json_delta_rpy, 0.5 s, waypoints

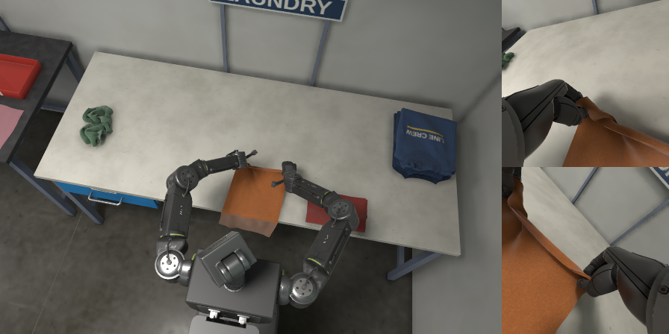R 646 -109 878, 17 4 -98, 96 20 17, 0, tips 14 35 103, 14 48 105, 4 47 104, -10 42 102, -23 45 92. L 655 96 877, 5 -32 -95, -66 -72 21, 0, tips 11 -49 98, 18 -46 105, 3 -44 104, -11 -41 102, -24 -42 92. Base. Camera -155 -62 2467, 45 6 -89, 18 -98 2

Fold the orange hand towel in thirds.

{"right": {"position": {"x": 0.5, "y": 0.0, "z": -0.1}, "thumb": {"thumb_x": 2.8, "thumb_y": 24.0, "thumb_z": -13.0}, "index": {"index_x": 1.9, "index_y": -15.9, "index_z": -6.4}, "middle": {"middle_x": 0.3, "middle_y": -5.9, "middle_z": -2.8}, "ring": {"ring_x": 0.0, "ring_y": 0.4, "ring_z": 0.0}, "little": {"little_x": 0.0, "little_y": 0.5, "little_z": 0.0}}, "left": {"position": {"x": 0.2, "y": 0.4, "z": -0.3}, "rotation": {"roll": 0.0, "pitch": -0.1, "yaw": 0.1}, "thumb": {"thumb_x": 5.0, "thumb_y": -10.8, "thumb_z": -7.1}, "index": {"index_x": -1.3, "index_y": 15.0, "index_z": -6.9}, "middle": {"middle_x": 1.2, "middle_y": 5.9, "middle_z": -3.0}, "ring": {"ring_x": 0.0, "ring_y": 0.1, "ring_z": 0.0}}, "base": {"forward": 42.6, "left": 0.0, "turn_left": -0.1}}
